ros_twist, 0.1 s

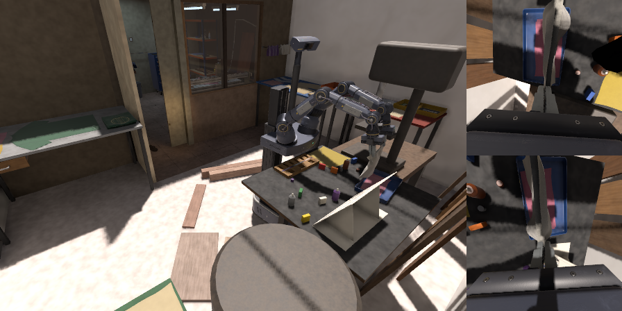R 648 -109 1049, 25 1 -97, 97 1 25, 2. L 648 53 1061, 25 -1 -97, -97 -1 -25, 2. Base. Camera 989 -1538 1759, -64 58 -51, 67 74 0

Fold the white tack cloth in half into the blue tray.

right_twist: {linear: {x: 0.000, y: 0.000, z: 0.000}, angular: {x: 0.00, y: 0.00, z: 0.00}}
right_gripper: {position: 0.002}
left_twist: {linear: {x: 0.000, y: 0.000, z: 0.000}, angular: {x: 0.00, y: 0.00, z: 0.00}}
left_gripper: {position: 0.000}
cmd_vel: {linear: {x: 0.000, y: 0.000}, angular: {z: 0.00}}
